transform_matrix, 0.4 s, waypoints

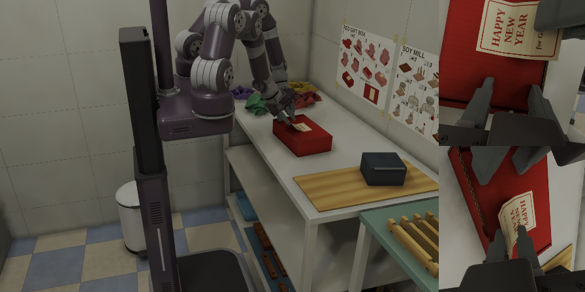R 435 112 116, 57 5 -82, 82 6 57, 17. L 456 203 85, 4 -40 -91, -100 -10 0, 50. Base. Camera -143 -1238 768, 18 87 -47, 97 -22 -3
right matrix: -0.078 0.820 0.567 0.435 0.997 0.063 0.045 0.112 0.001 0.569 -0.822 0.116; gripper: 0.017
left matrix: 0.086 -0.995 0.042 0.456 -0.910 -0.095 -0.404 0.203 0.406 -0.004 -0.914 0.085; gripper: 0.050
base: 0.000 0.000 0.000

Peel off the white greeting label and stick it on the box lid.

right matrix: -0.078 0.820 0.567 0.435 0.997 0.059 0.051 0.112 0.008 0.569 -0.822 0.115; gripper: 0.011
left matrix: 0.090 -0.995 0.031 0.455 -0.909 -0.095 -0.405 0.202 0.406 0.008 -0.914 0.081; gripper: 0.051
